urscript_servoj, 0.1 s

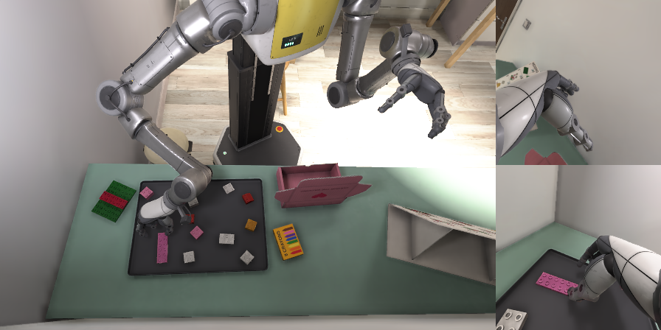R joints -13 60 -16 113 9 -100 147, 383 -645 59, 28 -23 -93, -42 -90 10, 32, tips 13 16 134, 16 83 136, 7 47 81, -11 43 71. L joints 20 -7 2 144 -162 82 -112, 525 15 441, 47 -86 -20, -88 -46 -10, 104, tips 9 10 133, 25 -112 135, 6 -113 135, -11 -113 131. Torso joints 778. Base. Camera 677 -520 943, -38 25 -89, 47 88 5
servoj([-0.2323, 1.0402, -0.2869, 1.9776, 0.1576, -1.7430, 2.5633]) # right
rq_move(176) # right
set_thumb([0.013, 0.016, 0.134]) # right
set_index([0.016, 0.083, 0.136]) # right
set_middle([0.007, 0.047, 0.081]) # right
set_ring([-0.011, 0.043, 0.071]) # right
servoj([0.3546, -0.1148, 0.0420, 2.5147, -2.8267, 1.4268, -1.9598]) # left
rq_move(0) # left
set_thumb([0.009, 0.010, 0.133]) # left
set_index([0.025, -0.112, 0.135]) # left
set_middle([0.006, -0.113, 0.135]) # left
set_ring([-0.011, -0.113, 0.131]) # left
set_torso([0.778])
set_base([0.000, 0.000, 0.0000])

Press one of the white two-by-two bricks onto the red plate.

servoj([-0.1360, 1.0022, -0.3436, 1.9650, 0.1148, -1.7131, 2.5624]) # right
rq_move(179) # right
set_thumb([0.012, 0.013, 0.134]) # right
set_index([0.016, 0.082, 0.136]) # right
set_middle([0.007, 0.047, 0.080]) # right
set_ring([-0.011, 0.044, 0.071]) # right
servoj([0.3492, -0.1136, 0.0400, 2.5136, -2.8250, 1.4207, -1.9610]) # left
set_torso([0.779])
set_base([0.000, 0.000, 0.0003])
